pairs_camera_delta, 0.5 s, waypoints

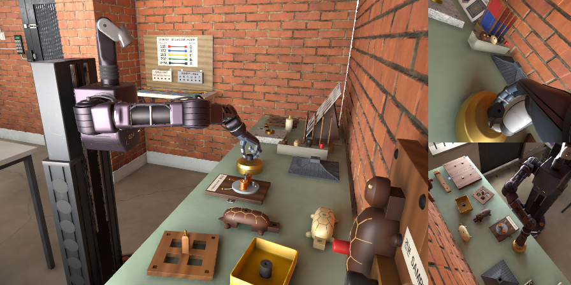R 143 55 1189, -1 94 33, 100 -2 10, 22, tips 13 23 104, 20 57 105, 5 58 105, -8 34 52, -18 33 48. Base. Camera 506, 1 -94 -33

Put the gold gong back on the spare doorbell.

position x=+0 y=-32 z=-12 grip=-15 thumb thumb_x=+1 thumb_y=+11 thumb_z=-3 index index_x=-1 index_y=-6 index_z=-1 middle middle_x=+0 middle_y=-7 middle_z=-2 ring ring_x=+0 ring_y=+0 ring_z=-3 little little_x=+0 little_y=+0 little_z=-3 | base forward=+0 left=+0 turn_left=+0.0
